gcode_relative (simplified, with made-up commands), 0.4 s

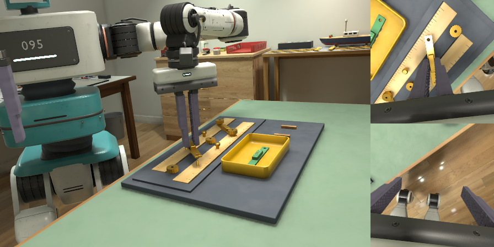R 484 -67 170, 0 0 -100, 0 -100 0, 128. L 381 313 61, 0 0 -100, -5 -100 0, 11. Base. Camera 1011 135 307, -92 25 -30, 29 95 -10

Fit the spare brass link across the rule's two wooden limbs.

T2 G91 G1 X1.4 Y-1.5 Z-4.8 A0.0 B0.0 C0.0 S0.1
